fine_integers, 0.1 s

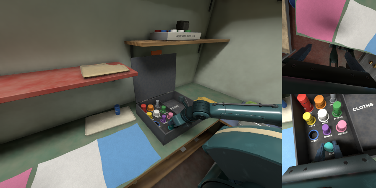R 358 -426 74, 57 -4 -82, -7 -100 0, 25. L 330 269 210, 0 0 -100, 0 -100 0, 110. Base. Head -33 30. Camera 105 -49 498, 73 -47 -50, -55 -84 0
35820,-42560,7429,29763,-1045,9324,2487,33018,26906,21013,31414,23,26,11000,0,0,0,-5775,5237

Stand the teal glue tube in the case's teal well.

35821,-42560,6729,29767,-1042,9315,1910,33007,26917,20980,31414,23,12,11000,-5,-1,0,-5765,5262
